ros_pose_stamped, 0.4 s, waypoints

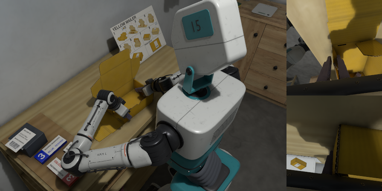R 520 -157 25, 77 0 -63, 0 100 0, 9. L 404 44 46, 1 -47 -88, 100 -1 2, 20. Base. Camera -229 599 1025, 49 -52 -70, -73 -69 0
right_pose: {position: {x: 0.5204, y: -0.1574, z: 0.0247}, orientation: {x: 0.002, y: 0.904, z: 0.000, w: 0.428}}
right_gripper: {position: 0.0088}
left_pose: {position: {x: 0.4040, y: 0.0438, z: 0.0459}, orientation: {x: 0.691, y: 0.682, z: -0.164, w: 0.176}}
left_gripper: {position: 0.0202}
base: {forward: 0.0000, left: 0.0000, turn_left: 0.000}

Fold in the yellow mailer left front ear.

right_pose: {position: {x: 0.5222, y: -0.1587, z: 0.0211}, orientation: {x: 0.006, y: 0.898, z: -0.004, w: 0.440}}
right_gripper: {position: 0.0000}
left_pose: {position: {x: 0.4060, y: 0.0610, z: 0.0568}, orientation: {x: 0.690, y: 0.679, z: -0.175, w: 0.179}}
left_gripper: {position: 0.0602}
base: {forward: 0.0001, left: 0.0000, turn_left: 0.000}
